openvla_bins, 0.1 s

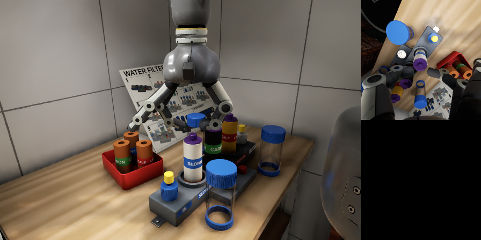R 25 18 497, 2 94 34, -99 -3 15, 29, tips 0 -28 158, 30 124 158, 0 25 160, -30 121 160. Camera 1081, -3 -94 -34

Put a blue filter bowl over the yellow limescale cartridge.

127 124 126 128 128 128 49 128 128 128 128 128 128 128 128 128 128 129 127
